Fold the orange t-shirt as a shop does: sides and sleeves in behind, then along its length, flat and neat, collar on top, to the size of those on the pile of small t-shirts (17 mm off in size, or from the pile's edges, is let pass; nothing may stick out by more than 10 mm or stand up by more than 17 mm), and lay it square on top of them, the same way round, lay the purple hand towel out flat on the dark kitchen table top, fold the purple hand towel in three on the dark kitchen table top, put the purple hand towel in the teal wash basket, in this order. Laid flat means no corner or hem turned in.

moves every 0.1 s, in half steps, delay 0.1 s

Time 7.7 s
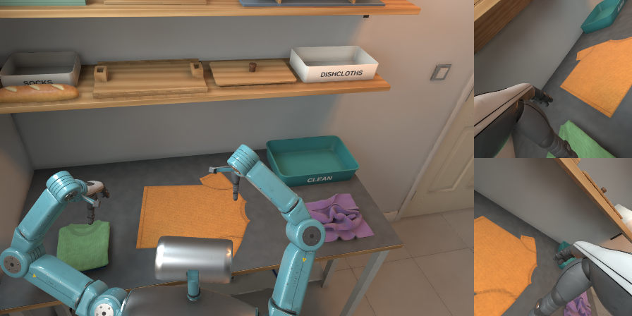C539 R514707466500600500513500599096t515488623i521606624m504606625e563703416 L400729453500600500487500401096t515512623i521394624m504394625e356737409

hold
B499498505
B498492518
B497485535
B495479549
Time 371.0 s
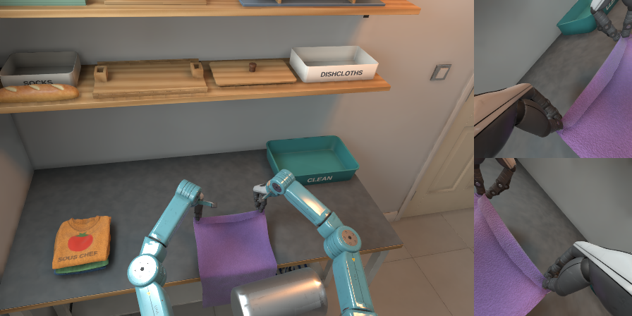C539 R540763491503599487454513588000t516536625i521550626m504550625e601733429 L480763478503599487498487401000t515462625i521450625m505448626e451733396

B528500499
R500504504497500499500 B541500499
B551500499
R499502503 L499502503 B557500499
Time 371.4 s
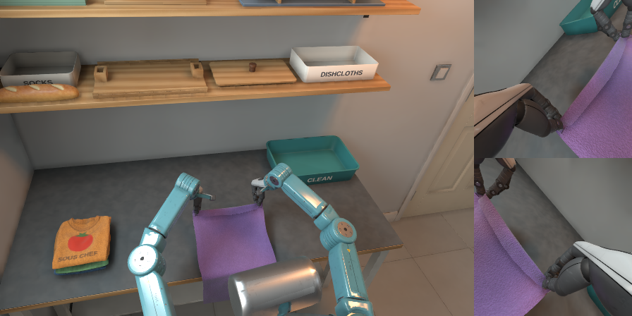C539 R537763505503599487455513588000t516536625i521550626m504550625e597732446 L478762491503599487498487401000t515462625i521450625m505448626e447733413

B560500499
B560500499
B556501498
B550501498
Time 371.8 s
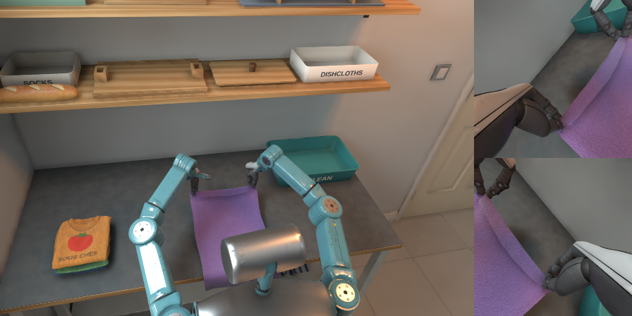C539 R533763528503599486455514588000t516536625i521550626m504550625e593732466 L473763515503599487497487401000t515462625i521450625m505448626e443733433

B541500499
B530500500
B517500500
hold
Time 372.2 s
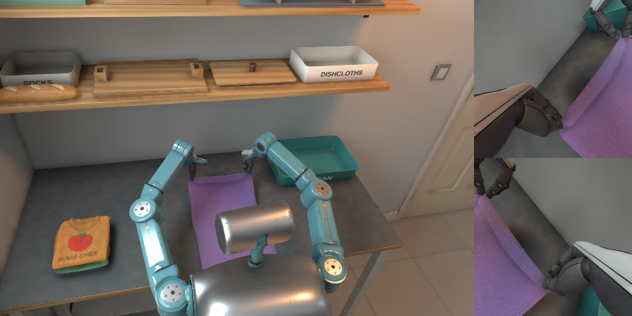C539 R529763548503599486455514588000t516536625i521550626m504550625e588732485 L469763535503599486497487401000t515462625i521450625m505448625e439733453

hold
hold
hold
hold
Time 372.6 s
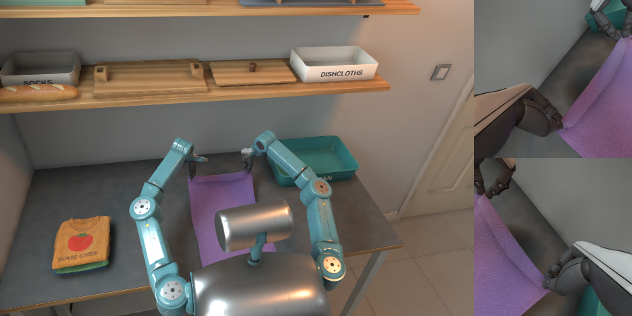C539 R529763548503599486455514588000t516536625i521550626m504550625e589732485 L469763534503599487497487401000t515462625i521450625m505448625e439733453

hold
hold
R501502502 L501502502
R498510507 L498510507
R496518512 L496518512
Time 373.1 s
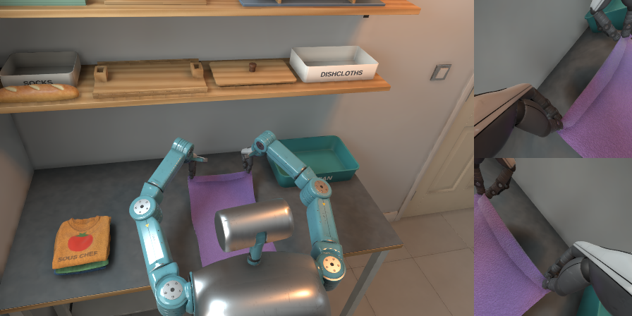C539 R529763548503599486455514588000t516536625i521550626m504550625e589732485 L469763535503599487497487401000t515462625i521450625m505448625e439733453

R495524517502500499500 L495524515
R496526518 L495526517503498501500
R498528518503500501500 L495528517
R497530520 L495532517
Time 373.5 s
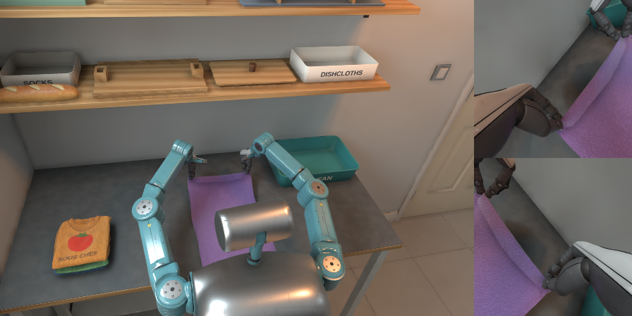C539 R528768552503599487455513588000t516536625i521550626m504550625e586735486 L468768538503599488498488401000t515462625i521450625m505448626e441736455

R497532520503498501500 L496532518503500501500
R496532518504500500500 L495532517504500500500
R497530514504500500500 L497530514505500502500
R497530514504500500500 L497530514505500502500
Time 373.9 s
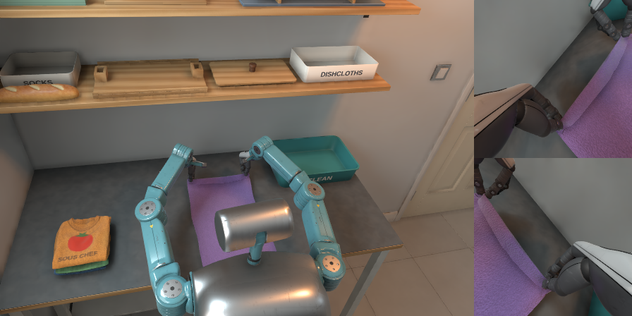C539 R527775556502599489455510589000t516536625i521550626m504550625e583739486 L467775542503599490498490401000t515462625i521450625m505448626e443739455

R499528513507500502500 L498528511504500500500
R499524509 L497524510504500500500
R500512504 L498514505
hold
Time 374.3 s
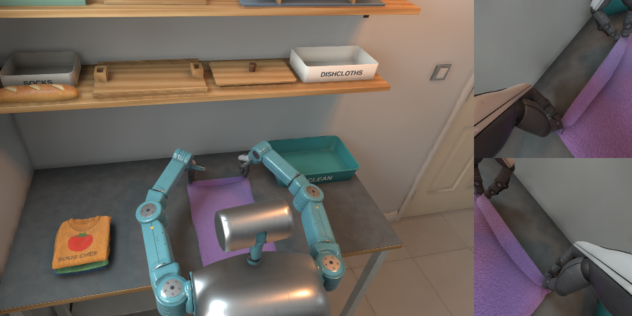C539 R527780558501600493455507589000t516536625i521550626m504550625e584742486 L467780544502600493498493400000t515462625i521450625m505448626e443742456

R501502502
hold
hold
hold
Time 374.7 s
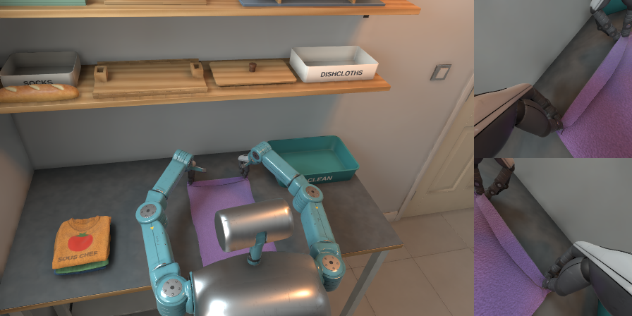C539 R526781558502600493455507589000t516536625i521550626m504550625e583742486 L467781544502600493498493400000t515462625i521450625m505448626e443742455

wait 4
R500498500503500501500t503532485i498480490m500492495 L499500498503500501500t504469485i498519491m499509495
R501498497504500500500t501510496i500501499m500508500 L499498498504500500500t502491496i500499499m499493499
R501498497506500500500t500483500i500524501m500523501 L499498498506500500500t500518500i500479501m499480500
R501498497507500502500t500472500i500528500m501526501 L499496498507500502500t501528500i500469500m500476501
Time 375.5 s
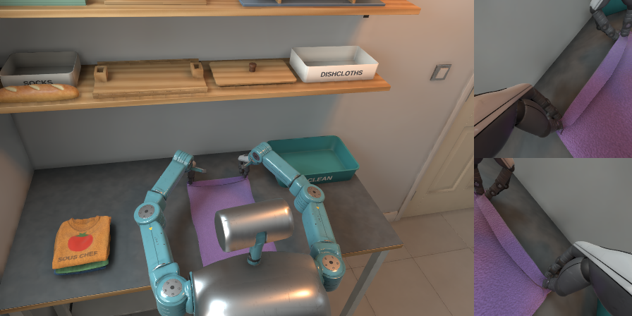C539 R527780558501600495455505589002t515538624i521554626m503555625e585742486 L467781544501600495498495400001t514461624i521447626m504444625e441743455

R499496498507500502500t500472500i499523499m501519500 L501496497507500502500t501530500i499471499m500482500
R499496498505500502500t500486500i500514499m500513500 Lt500515500i500485499m500487500
R500498500503500501500 L500500500503500501500
R500500500i500503500m500504500
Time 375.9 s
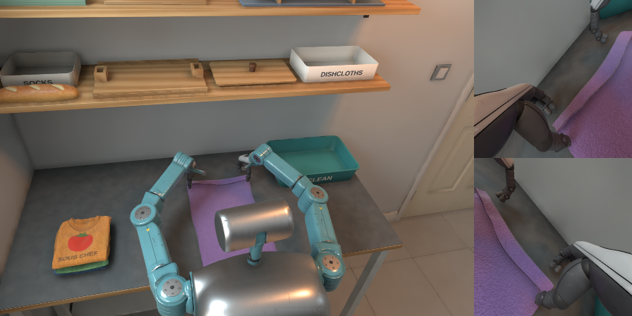C539 R527780558500600499455500589056t515510625i521582626m504580625e588743486 L466780544500600499498499400057t515490624i521417625m504420625e438743454

Rt500501500 Lt500499500i500501500
hold
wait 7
R493498492505502502500t500505500i500495500m500496500 L509498497504496499500t500495500i500505500m500504500
R487498481510504503500 L517496494510494498500t500491499m500503499
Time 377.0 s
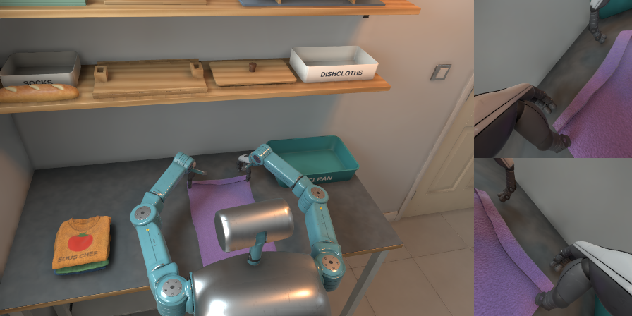C539 R526780558500600500455500589057t515511625i521583626m504583625e589743486 L467780544500600500499500400056t515489625i521418625m504418626e438743453

R483500476510506505500t500501500i501500500m500499500e527500499 L523498494513494500500t500499500i500502500m500502500e482498492
R478500476511506507500t500508499i500495499m500497499 L523500494513494500500t500495500i500504500m500503500e486498492
R478500480513506506500t500501500i500499500m500499500 L526498495513494500500t500501500i500501500m500501500
R477500483512506504500t500506499i500495499m500497499 L526500495513494500500
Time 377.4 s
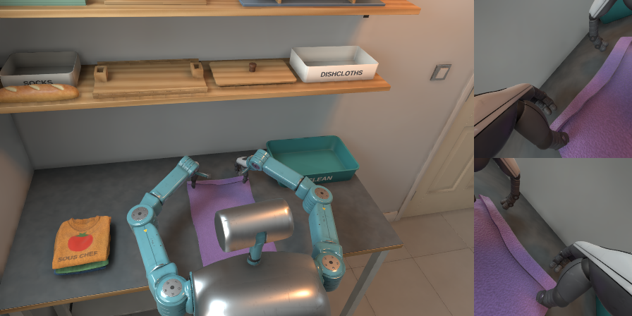C539 R523780554497600507458492591048t515516625i521579625m504579625e594743486 L471780543500600508503508400047t515484624i521422625m504421625e435743452

R478506491t500497500i500501500m500500501 L523508500508496499500i500499500
R480512497503500501500 L519512506i500499500
R487508505m500501500 L510508511503500501500
R492502514503500501500 L499502515504500500500
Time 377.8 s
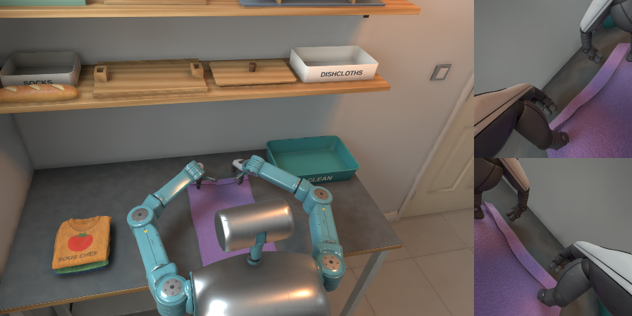C539 R518781552495599513461486591046t515517624i521577625m504578626e593745486 L476781543500599514506514401047t515484624i521422625m504422625e436745452

R495498521505500502500 L494498519504500500500
R496500523505500502500 L495498521504500500500
R496500525505500502500 L496498523506500500500
R496498525508500504500 L491498522506500500500
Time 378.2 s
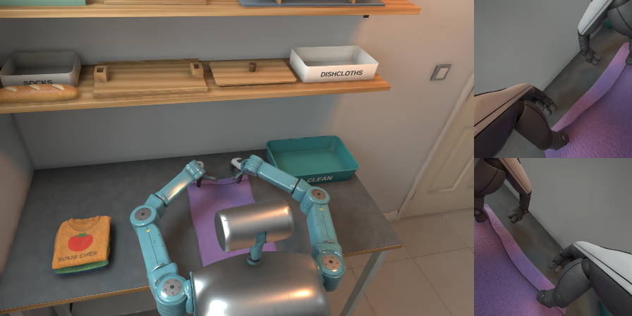C539 R517781556493598516461483591048t515515624i521578625m504578625e590745486 L476781547499599517506517402047t515484624i521422625m504422625e438745453

R495498527508500504500 L492498524509500501500
R495500527505500502500 L494500525
R495500527505500502500 L493500526506500500500
R496500529505500502500 L493500526
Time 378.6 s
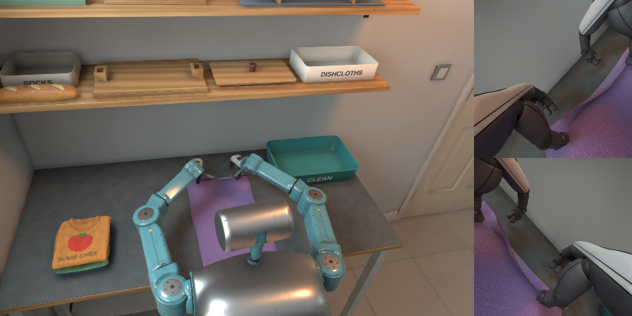C539 R516781562491598520461478590048t515515624i521578625m504578625e587746486 L474780553499598522506522403047t515484624i521422625m504422625e440746454

R496500529 L491500527
R496500529 L491500527
R496498529 L493500526
R495498527 L493500526
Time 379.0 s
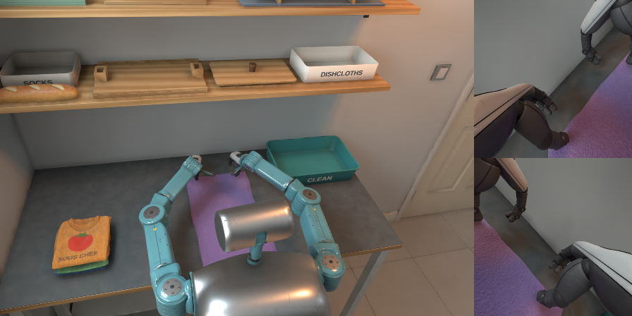C539 R515781569490597522462476589048t515515624i521578625m504578625e579746485 L472780559499597524505524403047t515484624i521422625m504422625e447746457

R494500525 L492500524
R496500525 L493500522
R498500522 L493498522
R499500520 L494498519503500501500
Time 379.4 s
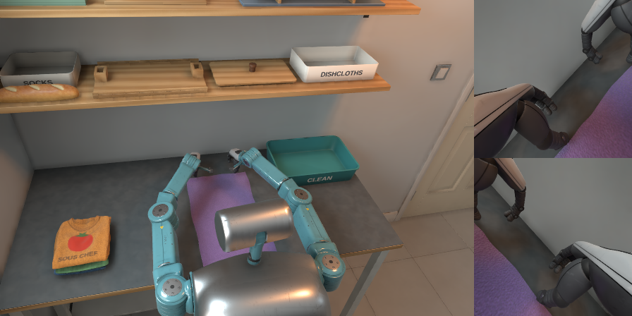C539 R513780574490597522462476589048t515515624i521578625m504578625e570744484 L470780564499597524505524403047t515484624i521422625m504422625e456745459

L498500511
hold
R501500502
hold
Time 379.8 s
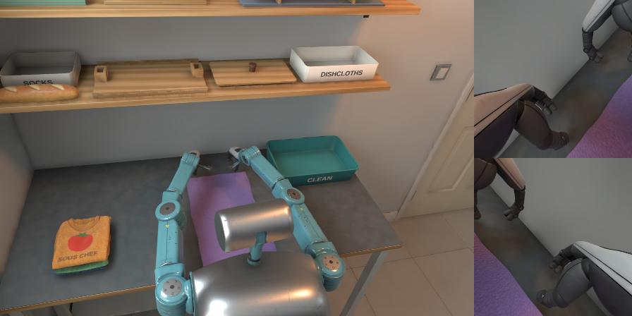C539 R513780576490597522462476589048t515515624i521578625m504578625e566744483 L469780566499597525505525403047t515484624i521422625m504422625e458744460

hold
hold
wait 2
R499500498
hold
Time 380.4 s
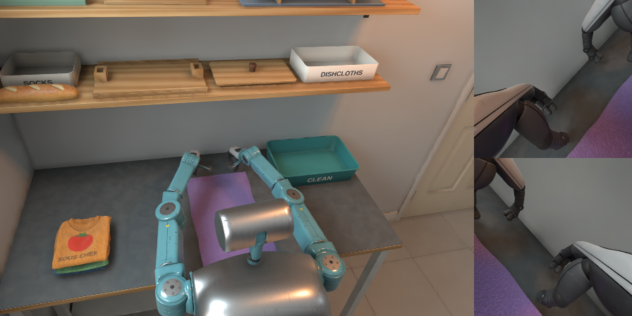C539 R513780576490597522462476589048t515515624i521578625m504578625e566744483 L470780566499597525505525403047t515484624i521422625m504422625e458744460

R500502500
hold
hold
R502476493t500506500i500495500m500495500 L502476493t500495500i500506500m500505500
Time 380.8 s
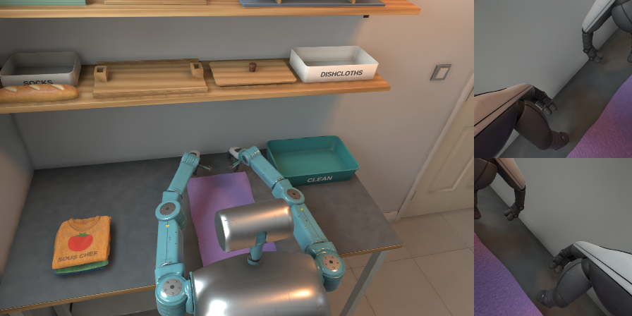C539 R513781576490597522462476589048t515515624i521578625m504578625e566744483 L470780566499597525505525403047t515484624i521422625m504422625e458744460

R501452487t500510500i500490500m500489500 L503452486t500490500i500510500m500511500
R505442479t500508499i500495500m500498500 L503442480t501492499i500505499m500502499
R506446475t499500500i500499500m500499500 L504448475t500501500i500501500m500501500
R509460473t500503500i500497500m500497500e545480507 L504460471497500499500t500498500i500502500m500503500e458478490
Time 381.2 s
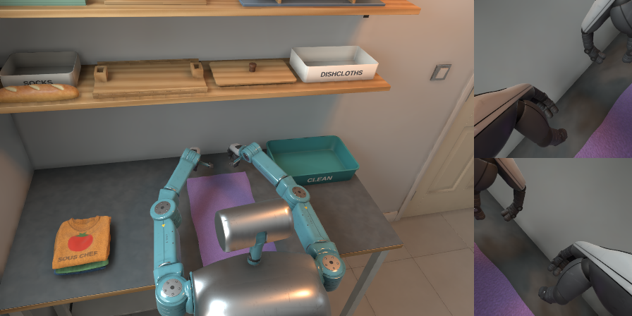C539 R513773574490597523462475589033t516523624i521570625m504571625e572741484 L470772564499597525505525403032t515477624i521430625m504429625e453741459

R507468468497498499500t501509498i500492498m500495499e544482505 L507470466496500500500t500492499i500506499m500504500
R510478458495496498500t500501500i500499500m500499500e546486504 L506476457494502500500t502478494i499514496m500507498
R514482452494496496500t500502500i500499500m500499500 L505482451492504501500t500499500i500500501m500502500
R519484442492498495500t501512497i500493498m500496499 L505484438492504501500t500496500i500503500m500503500
